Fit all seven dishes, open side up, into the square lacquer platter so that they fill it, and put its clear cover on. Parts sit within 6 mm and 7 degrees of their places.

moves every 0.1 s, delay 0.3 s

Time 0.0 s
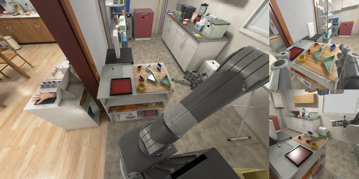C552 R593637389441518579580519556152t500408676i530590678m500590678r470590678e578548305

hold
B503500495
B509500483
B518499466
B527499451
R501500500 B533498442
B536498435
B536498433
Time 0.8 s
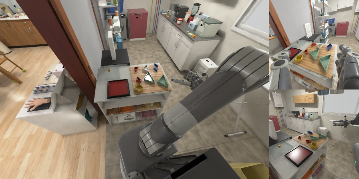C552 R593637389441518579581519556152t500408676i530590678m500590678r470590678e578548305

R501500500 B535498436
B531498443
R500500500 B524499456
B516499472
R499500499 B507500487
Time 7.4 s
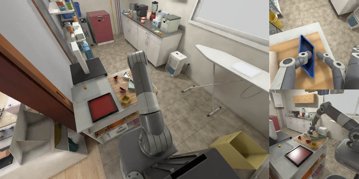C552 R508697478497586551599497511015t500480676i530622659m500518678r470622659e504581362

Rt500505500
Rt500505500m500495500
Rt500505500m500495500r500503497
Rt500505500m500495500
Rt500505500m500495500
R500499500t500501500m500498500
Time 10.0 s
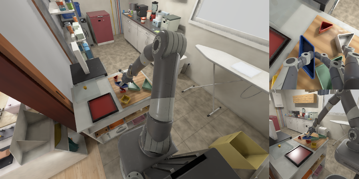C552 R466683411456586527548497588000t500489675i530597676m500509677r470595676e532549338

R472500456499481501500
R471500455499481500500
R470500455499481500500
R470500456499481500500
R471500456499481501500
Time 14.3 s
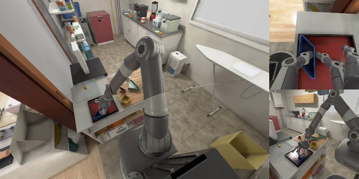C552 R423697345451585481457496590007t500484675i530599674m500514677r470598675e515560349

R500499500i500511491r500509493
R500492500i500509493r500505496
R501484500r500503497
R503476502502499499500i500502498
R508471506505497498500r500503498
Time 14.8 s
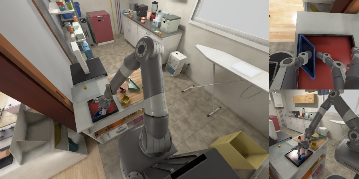C552 R423696345451585481457496590014t500480676i530622659m500518678r470624658e516559348

R521477515511494493500
R534487524517490488500r500504496
R538493528519488486500r500501499
R540497529519487484500
R541499529519487483500
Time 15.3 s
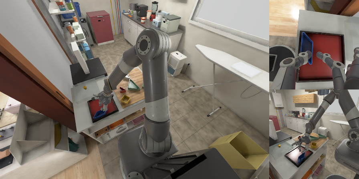C552 R434684353463593494446484582014t500480676i530624657m500518678r470625657e515544331

R539500529518487483500
R537500528517488483500
R536501527516489482500
R533501525514490483500
R529502522512491484500
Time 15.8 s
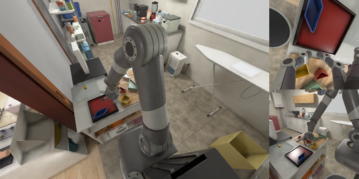C552 R454684368487598517425479563014t500480676i530624657m500518678r470625657e504537315

R523504517509493487500
R514506511506495491500
R507506506504497495500
R503505502
hold
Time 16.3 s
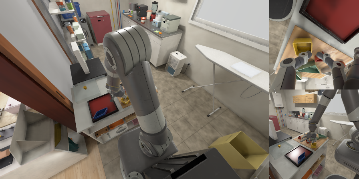C552 R468686379506594535413488547014t500480676i530624657m500518678r470624657e493538310

hold
R500501500
R501507500
R502514501
R501517501
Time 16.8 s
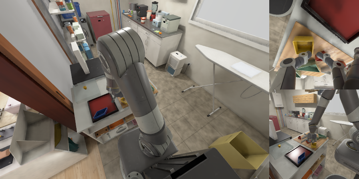C552 R469687379507593536412489546014t500480676i530624657m500518678r470624657e491539310

R501516500e486509506
R501513499
R501510500
hold
R499501500
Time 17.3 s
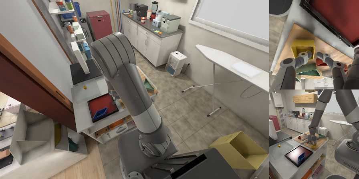C552 R469695379507593536412489546014t500480676i530624657m500518678r470624657e483543312

hold
hold
Rt500506500m500496501
hold
Rt500506500m500496500
Rt500506500m500494500
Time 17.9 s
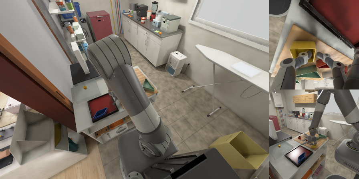C552 R469696379507593536412489546014t500480676i530624657m500518678r470624657e482544313

Rt500506500m500494500
Rm500495500
R500499500500500499500t500505497i500500501m500492496
R500496501499500497500t500515492i500495504m500477487r500494505
R499490501497500495500t500523487i500493506m500464478r500493506
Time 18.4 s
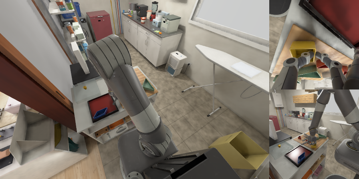C552 R469696379507593536412489546000t500488677i530624657m500511679r470624657e482544313

R499483501497500494500t500526485i500492506m500462476r500492506
R493477498497499496500i500492506r500492506
R481471495498497498500i500492506r500492506
R470475492500496499500t500525486i500492505r500492505
R460486490500495500500i500492505r500492505
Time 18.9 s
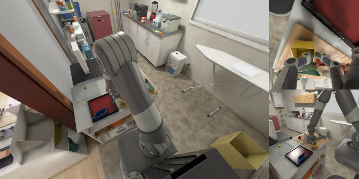C552 R469691379514593533411497546000t500490675i530617663m500510677r470617663e489541313

R455496489499493500500i500492505r500492505
R454499490500493500500i500492505r500492505
R455500490500494500500i500492505r500492505
R455500489500494500500i500492504r500493503
R459501490500494500500
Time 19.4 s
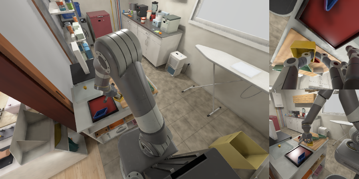C552 R450682374512593534407498537000t500490675i530605671m500510677r470605671e487541310

R465502492500494501500
R475503494500495501500i500498501r500498501
R485505496
R493506498
R497504499
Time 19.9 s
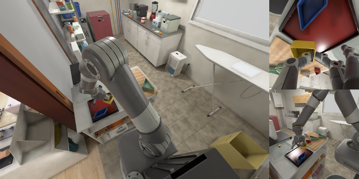C552 R428683369508593535404498527000t500490675i530596676m500510677r470596675e478545310

hold
hold
hold
R501503500500499499500
R502506500500498499500
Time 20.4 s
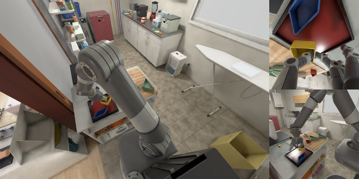C552 R425685368507593535403498525000t500490675i530595676m500510677r470595676e476547311

R501509500
R501510500
R501511500
R500512500
R500511499
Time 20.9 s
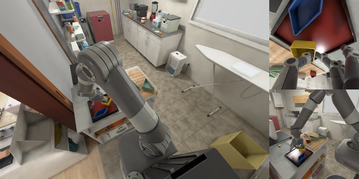C552 R425689368507593535403499524000t500490675i530595676m500510677r470595676e474548312

R500510499
R500508500
R500507500
R500504500
R501503500
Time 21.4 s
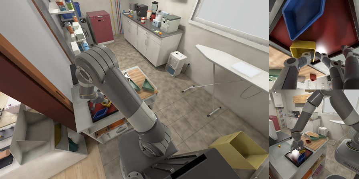C552 R425695368507593535403499524000t500490675i530595676m500510677r470595676e471551313

hold
hold
R500501500
hold
Rt500519490m500470484
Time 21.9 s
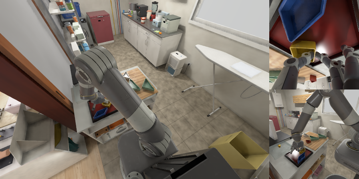C552 R425696368507593535403498524000t500490675i530595676m500510677r470595676e470552313

Rt500507497m500489495
Rt500499500m500501500
Rt500498500m500502500
Rt500497500m500503500
Rt500496500m500503500
Rt500492500i500515492m500506500r500515492
Rt500494500i500517491m500505500r500517491
